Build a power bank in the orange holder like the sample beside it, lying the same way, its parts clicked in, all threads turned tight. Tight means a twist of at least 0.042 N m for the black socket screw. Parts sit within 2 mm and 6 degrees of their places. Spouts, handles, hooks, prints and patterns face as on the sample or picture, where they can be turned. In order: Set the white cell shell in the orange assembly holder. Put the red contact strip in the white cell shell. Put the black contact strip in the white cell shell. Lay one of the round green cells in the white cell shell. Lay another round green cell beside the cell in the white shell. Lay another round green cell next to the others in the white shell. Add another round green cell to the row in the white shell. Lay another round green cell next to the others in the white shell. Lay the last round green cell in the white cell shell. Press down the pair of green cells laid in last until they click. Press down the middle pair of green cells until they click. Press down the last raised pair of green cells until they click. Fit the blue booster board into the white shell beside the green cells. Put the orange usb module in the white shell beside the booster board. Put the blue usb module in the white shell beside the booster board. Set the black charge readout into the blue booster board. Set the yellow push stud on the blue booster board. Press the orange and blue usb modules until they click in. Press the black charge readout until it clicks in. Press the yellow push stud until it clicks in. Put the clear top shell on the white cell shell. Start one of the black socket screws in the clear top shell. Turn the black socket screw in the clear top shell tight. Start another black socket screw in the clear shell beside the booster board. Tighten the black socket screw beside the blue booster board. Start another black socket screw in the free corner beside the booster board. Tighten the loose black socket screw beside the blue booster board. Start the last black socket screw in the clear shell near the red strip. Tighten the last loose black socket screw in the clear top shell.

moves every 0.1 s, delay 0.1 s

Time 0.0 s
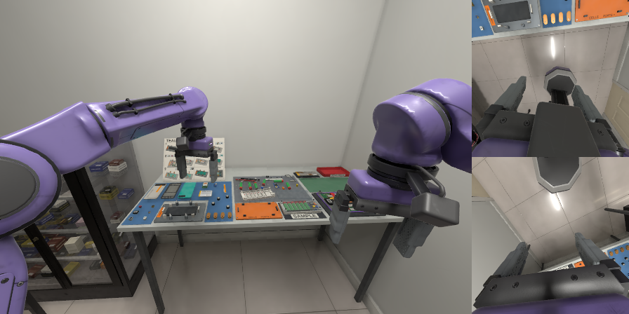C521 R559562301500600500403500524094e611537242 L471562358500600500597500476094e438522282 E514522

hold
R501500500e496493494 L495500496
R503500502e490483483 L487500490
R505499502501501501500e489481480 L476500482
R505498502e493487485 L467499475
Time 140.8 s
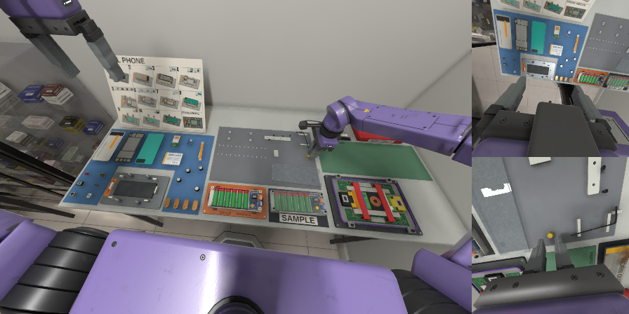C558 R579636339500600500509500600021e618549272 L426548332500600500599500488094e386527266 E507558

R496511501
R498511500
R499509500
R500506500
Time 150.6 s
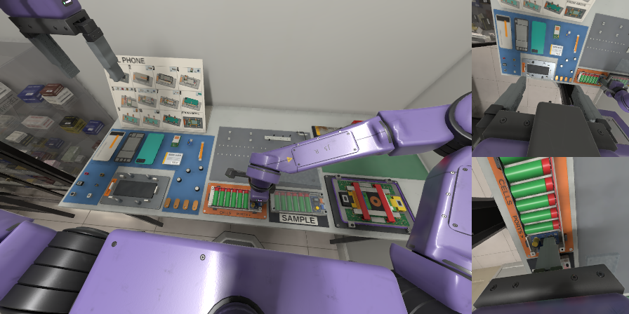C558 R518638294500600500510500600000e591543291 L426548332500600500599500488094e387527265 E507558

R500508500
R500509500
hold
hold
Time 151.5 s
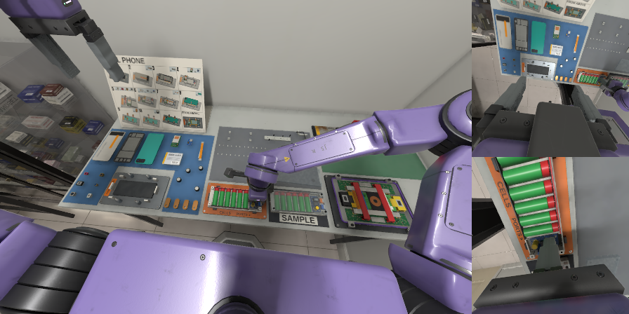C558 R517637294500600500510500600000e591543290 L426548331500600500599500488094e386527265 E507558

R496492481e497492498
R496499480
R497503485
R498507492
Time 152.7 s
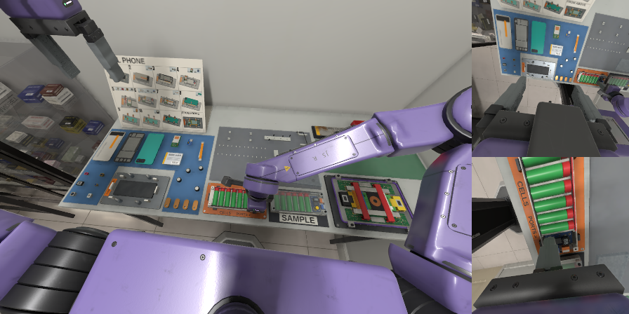C558 R516636287500600500510500600000e590541291 L426548332500600500599500488094e386527266 E507558

hold
R500497500500500500540
R501492500500500500540
R502483501500500500540
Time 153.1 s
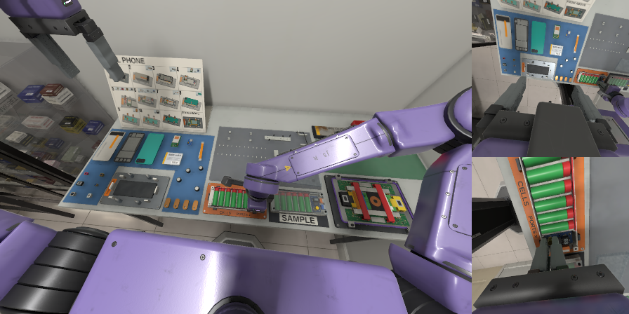C558 R516635287500600500509500600039e590541290 L426548332500600500599500488094e386527265 E507558

R505478504500500500540
R514480512500500500540
R526486521500501500512
R539493532
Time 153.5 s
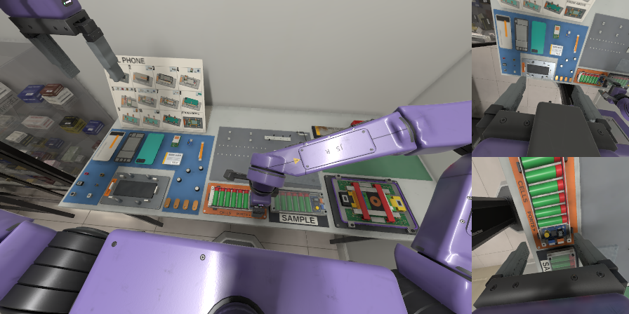C558 R520628291500600500510500600090e597538285 L426548332500600500599500488094e387527266 E507558

R549498540500502500500
R554500544
R555501545500502499500
R553500544
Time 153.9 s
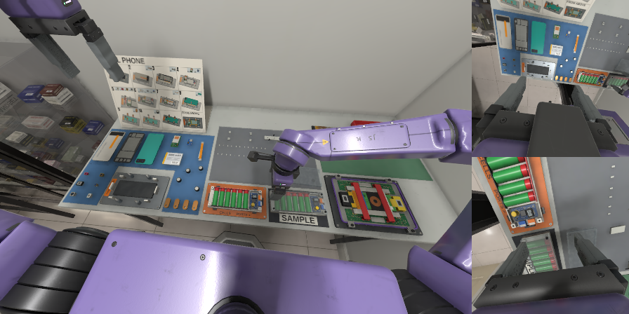C558 R538628306499600500512500599090e610540276 L426548332500600500599500488094e386527265 E507558

R549500541500502499500
R538500532
R527500522
R514500511
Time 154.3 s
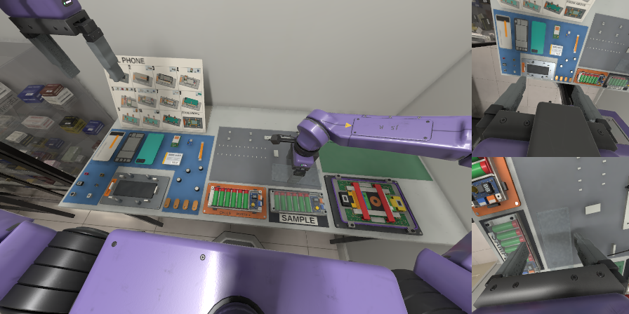C558 R553628318499600499513501599090e615542271 L426548332500600500599500488094e386527265 E507558

hold
hold
hold
hold
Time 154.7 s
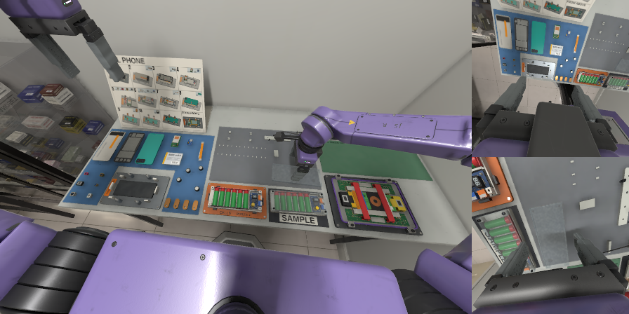C558 R554628319500600500513500599090e616542270 L426548332500600500599500488094e386527265 E507558

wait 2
R502503500
R504507500
R508513499
R511518498
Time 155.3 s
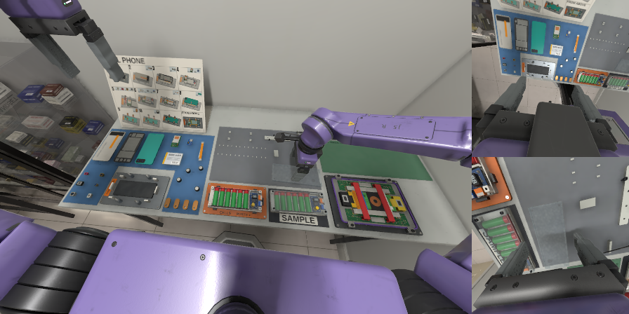C558 R556630319500600500513500599090e616543270 L426548332500600500599500488094e386527265 E507558

R514521498
R514522498
R511519498
R507515499
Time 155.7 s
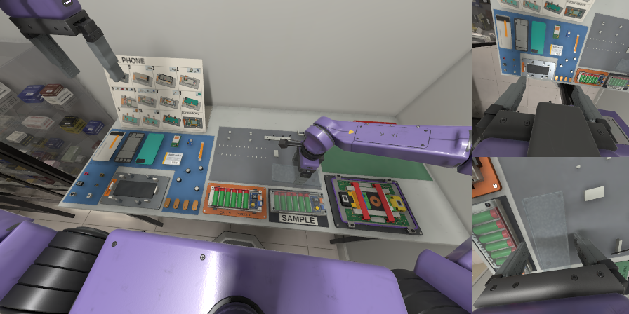C558 R560638318500600500513500599090e618547270 L426548332500600500599500488094e386527265 E507558

R504513500
R502513500
R500511499
R500508500
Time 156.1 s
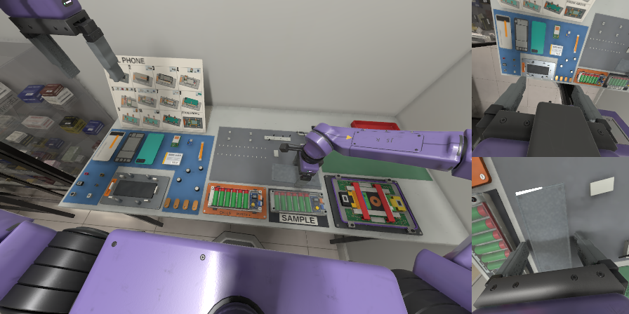C558 R561642318500600500513500599090e619549270 L426548332500600500599500488094e386527265 E507558

hold
R500502500
hold
hold
R500500500500501500480
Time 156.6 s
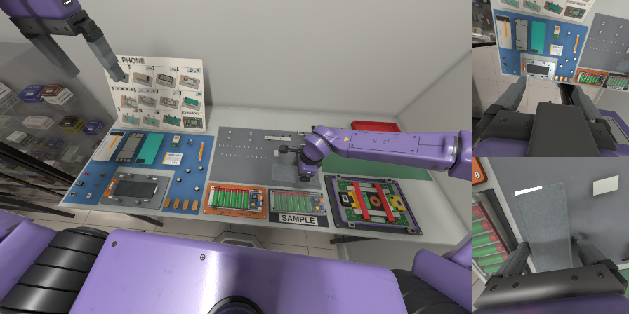C558 R561643318500600500513500599090e618549271 L426548332500600500599500488094e386527265 E507558

hold
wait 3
R500500500500500500494
R500497500
R500493500
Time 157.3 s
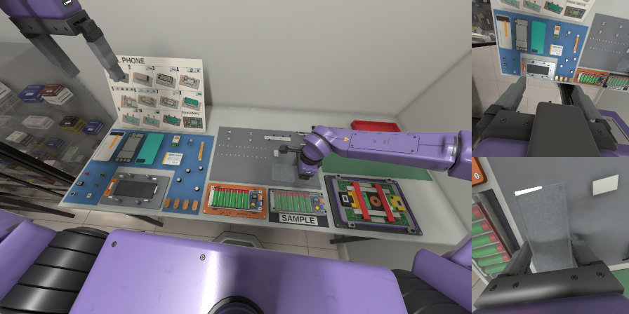C558 R561643318500600500514500599075e618549271 L426548332500600500599500488094e386527265 E507558

R500485499
R499477499
R494473497
R485476494
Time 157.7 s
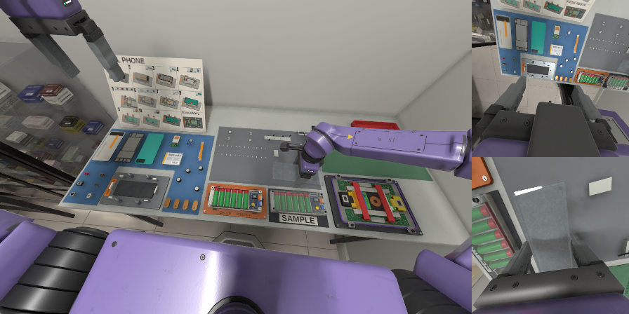C558 R561638318500600500514500599075e619546268 L426548332500600500599500488094e386527265 E507558

R471483487500499500500
R454491480
R442497475500498500500
R435500471
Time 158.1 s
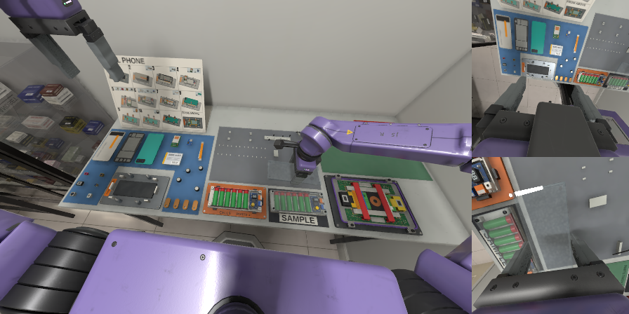C558 R552632314500600500514500599075e616543271 L426548332500600500599500488094e386527266 E507558

R433500470500498501500
R432500470500498501500
R433500470
R434500471
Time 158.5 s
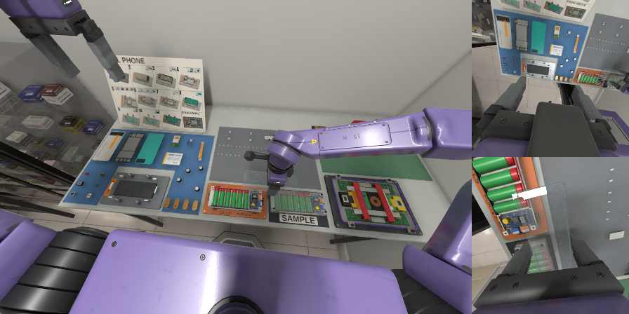C558 R526632302501600500511499599075e596541287 L426548332500600500599500488094e386527265 E507558

R442502474500499501500
R454504479
R471506487
R486506494
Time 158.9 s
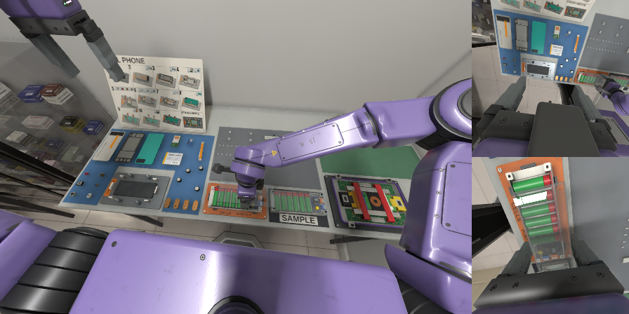C558 R506633294501600500510500600075e581542294 L426548332500600500599500488094e387527265 E507558

R496505499
hold
R500501500
hold
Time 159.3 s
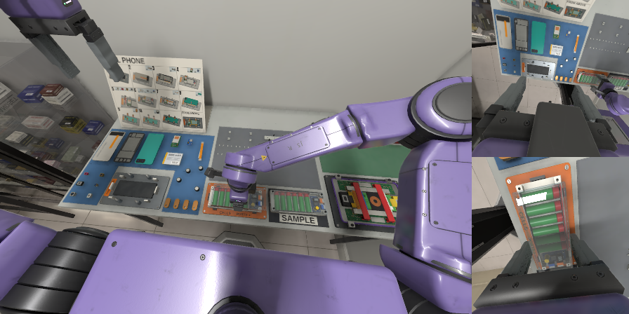C558 R504634293500600500510500599075e579543295 L426548332500600500599500488094e386527265 E507558

hold
hold
R500500500
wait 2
R499500500
R497500500502500500500
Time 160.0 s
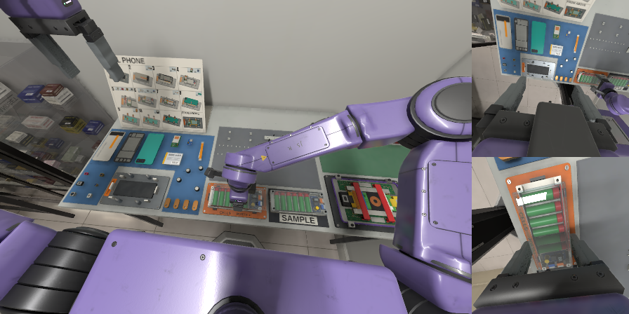C558 R504634293500600500510500599075e579543295 L426548332500600500599500488094e386527265 E507558

R494501500503500500500
R492501500505500500500
R493502499505500500500
R495501499
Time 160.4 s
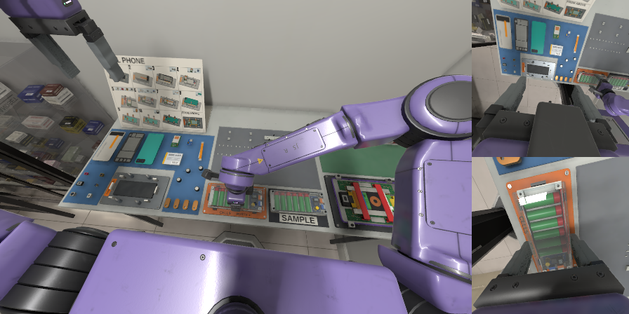C558 R501635293500600505510495599075e576542295 L426548332500600500599500488094e386527265 E507558

R498503500502500500500
R499504501
R500504502501500500500
R500502503
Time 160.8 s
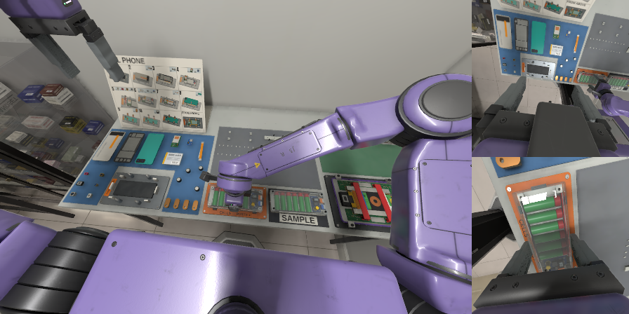C558 R501636293500600507510493599075e574542296 L426548332500600500599500488094e386527265 E507558

R500501503497500500500
R500502502494500500500
R500503501494501500500
R501503500496501500500
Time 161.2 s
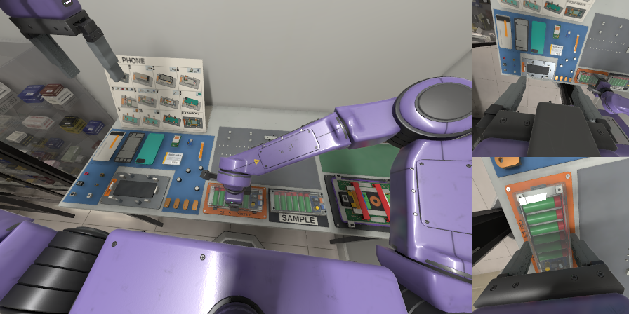C558 R501637294500600502509498600075e575544296 L426548332500600500599500488094e386527266 E507558

R501505499
R500506499
R500505500
hold
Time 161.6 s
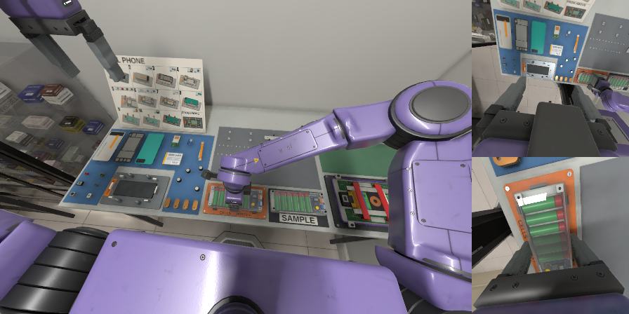C558 R501639293500600500510500600075e575546297 L426548332500600500599500488094e386527265 E507558

hold
R500501500500500500513
hold
hold
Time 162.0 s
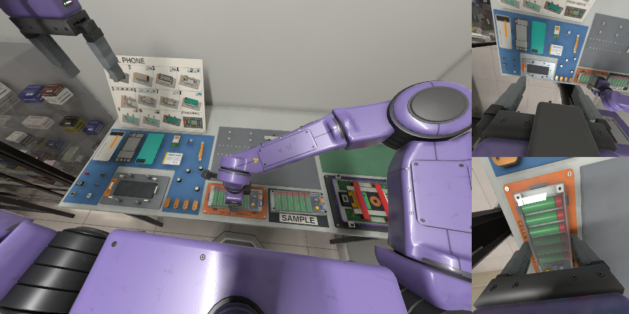C558 R501639293500600500510500599088e575546297 L426548332500600500599500488094e386527266 E507558

hold
R500497500
R501492500
R502487501
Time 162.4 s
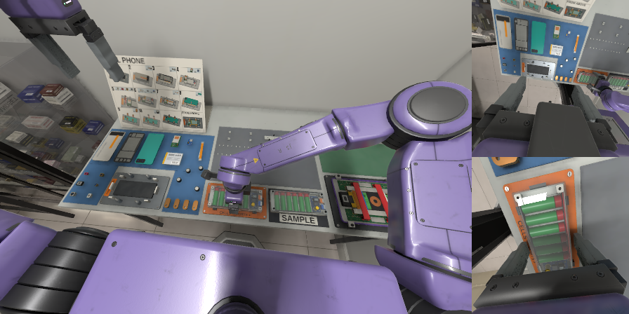C558 R501638293500600500510500599088e576545297 L426548332500600500599500488094e386527265 E507558

R503482502
R506483504
R509489507
R509495507
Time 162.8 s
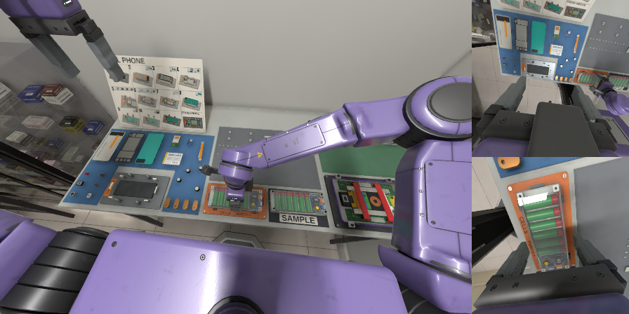C558 R503632295500600500510500599088e579542295 L426548332500600500599500488094e386527266 E507558

R506499505
hold
hold
hold
hold
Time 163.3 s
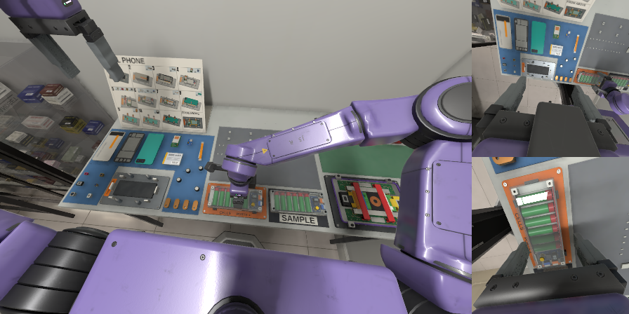C558 R504632296500600500510500599088e580542294 L426548332500600500599500488094e386527265 E507558

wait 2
R504500506500498500460
R509500515500496500460
R518500532500493500460
R526500545500490500460
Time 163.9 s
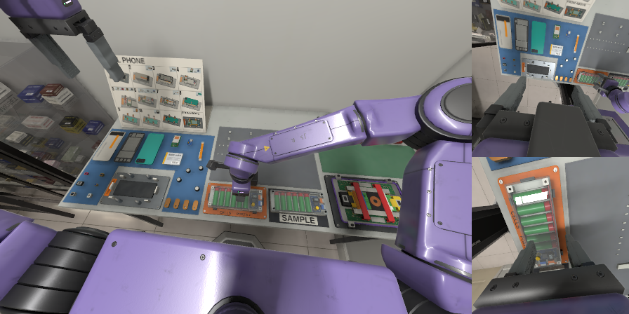C558 R506632299500600500507500600048e582542294 L426548332500600500599500488094e387527266 E507558

R533501555500488500467
R536501560500487500500
R537501562500487500500
R536501562501486500500
